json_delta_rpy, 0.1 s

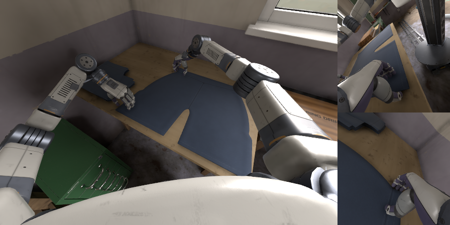R 767 -182 15, -1 -1 -100, 78 62 -1, 54, tips 15 12 124, 21 81 125, 3 81 125, -12 82 122, -28 84 109. L 526 158 17, -2 -4 -100, 48 88 -4, 54, tips 15 -13 125, 21 -81 126, 4 -81 125, -12 -82 121, -28 -84 109. Base. Head -9 54. Camera 121 -11 469, 58 -9 -81, -15 -99 0

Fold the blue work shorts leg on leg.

{"right": {"position": {"x": -0.1, "y": -0.4, "z": -0.3}, "rotation": {"roll": 0.0, "pitch": -0.4, "yaw": 0.0}, "grip": 0.52, "thumb": {"thumb_x": 0.0, "thumb_y": 5.1, "thumb_z": -1.0}, "index": {"index_x": -0.4, "index_y": -2.7, "index_z": -0.1}, "middle": {"middle_x": 1.2, "middle_y": -1.2, "middle_z": -0.2}, "ring": {"ring_x": 0.0, "ring_y": -5.8, "ring_z": 0.0}, "little": {"little_x": 0.0, "little_y": -6.0, "little_z": 0.0}}, "left": {"position": {"x": -0.7, "y": -0.7, "z": 0.2}, "rotation": {"roll": 0.6, "pitch": -0.4, "yaw": -0.2}, "grip": 0.53, "thumb": {"thumb_x": 0.0, "thumb_y": -2.6, "thumb_z": -0.2}, "index": {"index_x": 0.0, "index_y": 1.8, "index_z": 0.0}, "ring": {"ring_x": 0.0, "ring_y": 5.8, "ring_z": 0.0}, "little": {"little_x": -0.1, "little_y": 5.6, "little_z": -0.1}}}
